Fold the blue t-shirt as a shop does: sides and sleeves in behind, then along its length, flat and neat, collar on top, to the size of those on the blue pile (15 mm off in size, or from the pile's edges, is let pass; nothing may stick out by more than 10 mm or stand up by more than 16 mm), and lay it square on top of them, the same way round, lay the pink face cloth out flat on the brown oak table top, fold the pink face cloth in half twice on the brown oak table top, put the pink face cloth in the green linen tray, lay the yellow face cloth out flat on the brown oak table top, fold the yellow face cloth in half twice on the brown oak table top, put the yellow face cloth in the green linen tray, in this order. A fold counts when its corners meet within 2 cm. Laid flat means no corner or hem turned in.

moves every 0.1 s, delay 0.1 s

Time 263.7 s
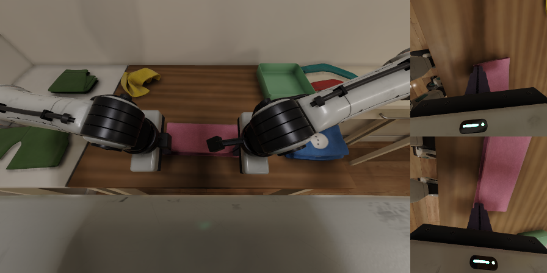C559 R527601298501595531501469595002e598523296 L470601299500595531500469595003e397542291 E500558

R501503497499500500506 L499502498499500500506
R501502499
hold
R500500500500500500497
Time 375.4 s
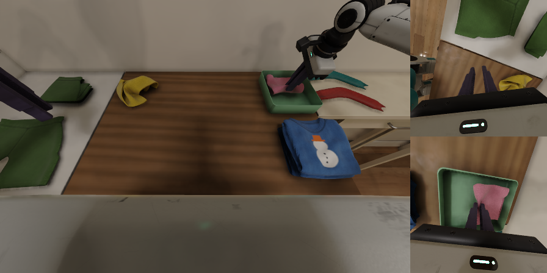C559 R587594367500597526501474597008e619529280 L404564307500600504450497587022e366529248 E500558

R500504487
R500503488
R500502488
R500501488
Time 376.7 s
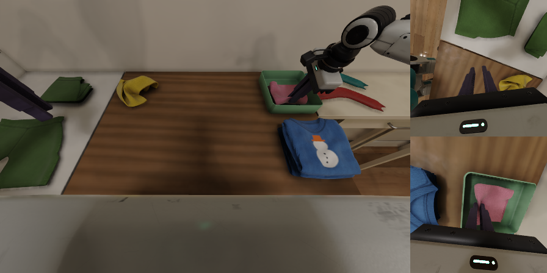C559 R587596354500597524501476597008e625530273 L404564307500600504450497587022e366529248 E500558

R500499500504500500516e504497494
R500499499505500500500
R500499500504500500500
R500499500502500500500
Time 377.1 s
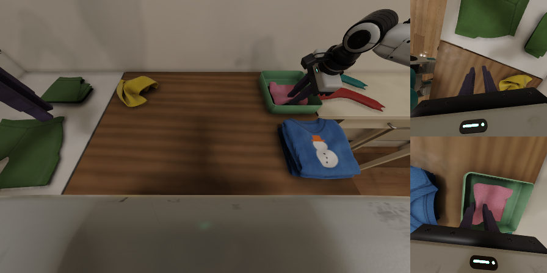C559 R587596354500596529501471596024e627529270 L404564307500600504450497587022e366529248 E500558

R499499500
R500498500
R500497499
R500495498
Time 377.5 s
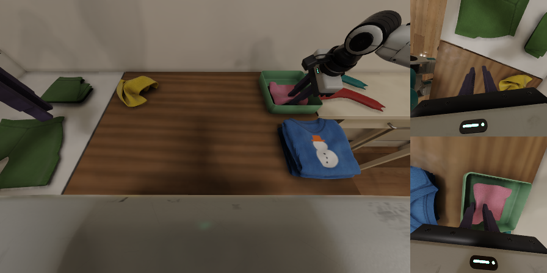C559 R587595354500595531501469595024e627529269 L404564307500600504450497587022e366529248 E500558

R500493497
R500492496
R500492496
R500492496
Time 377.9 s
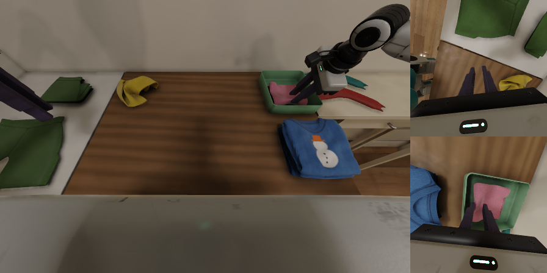C559 R587593353500595531501469595024e628528268 L404564307500600504450497587022e366529248 E500558

R500492496
R500492497
R500492497
R500489498498500500500
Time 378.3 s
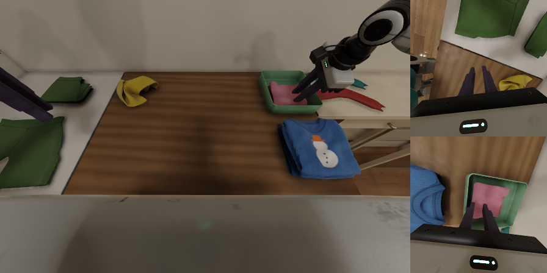C559 R587588351500595531501469595024e629527267 L404564307500600504450497587022e366529248 E500558

R500486500495500500500
R500486501494500500500
R500486501494500500500
R500485501494500500500
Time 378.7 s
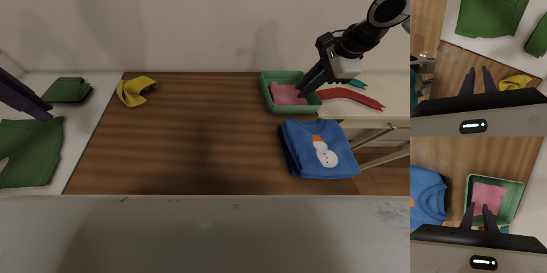C559 R587583351500597524501476597024e626525271 L404564307500600504450497587022e366529248 E500558

R500486501494500500500
R499492500496500500500
hold
hold
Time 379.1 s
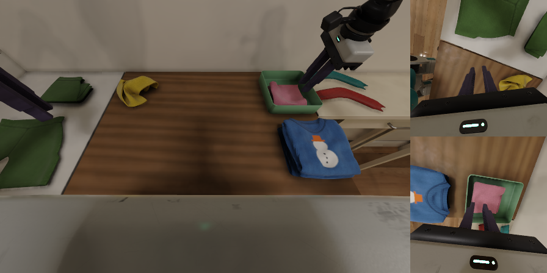C559 R587578351500598517501483598024e624523274 L404564307500600504450497587022e366529248 E500558

hold
R499496498 L502501505500496500500
R497492495 L504501510500491500500
R495489494 L505502512500489500500
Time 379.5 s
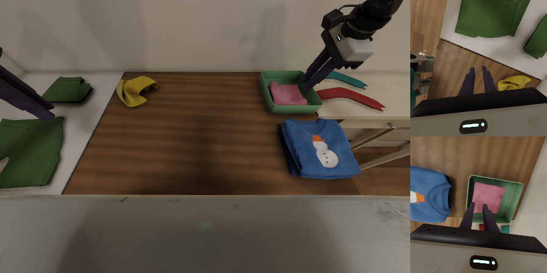C559 R587577350500598518501482598024e624523274 L404564308500600504447497585022e366529249 E500558

R494489494 L506502512500489500500
R494489494500500501500e501493497 L506502512500489500500
R494488493500501504500 L506502513500488500500
R493488493501502506500 L506503514500487500500
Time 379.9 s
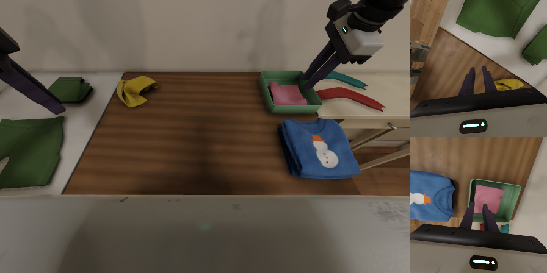C559 R584572347499598518501482598024e624521273 L407565314499600503433497574022e368529255 E500558

R492489493501502507500 L507503514500487500500
R492490493501502508500 L507503514500487500500
R492490493501503509503 L507504514500487500500e506497512
R491492493501503509500 L508504514500486500500e505495510
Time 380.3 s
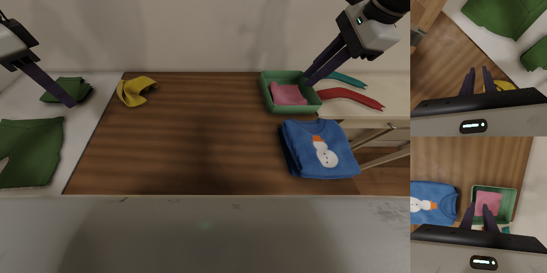C559 R581567344488597520507481598024e626520269 L410567320498600502419497559022e371529262 E500558

R490494493501502509500 L508503515501486500500e506495511
R490496492501502509500 L508504515501486500500e508497514
R490498492501503509500 L507504515500485500500e507498512
R489499493501503510500 L508505515500485500500e507496511
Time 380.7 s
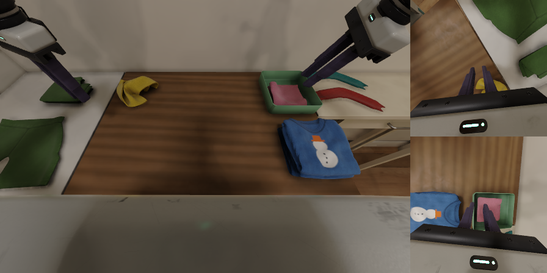C559 R576564340475594523514480597027e630523263 L413569327498600502407497537022e375527268 E500558

R488499493501503510500 L509505515500485500503e508495512
R489499493501503510500 L509505515500485500500e509495513
R488499493501502510503 L508505515500485500500
R487499493501502509500 L508505515501485500500
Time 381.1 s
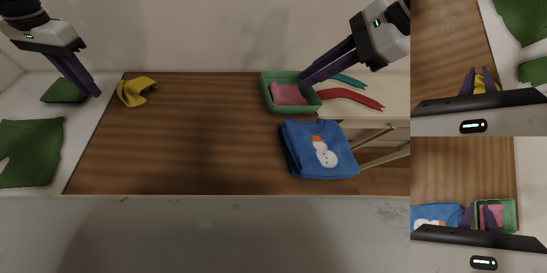C559 R571564337462589526522481596027e633525258 L417571334497600501401497514024e379525274 E500558

R487499493501503509504 L509506515500485500500
R487499493501503510500 L510506515500484500500
R486500493501503510500 L510506515500484501500
R485500493501503510500 L510505516501485500500
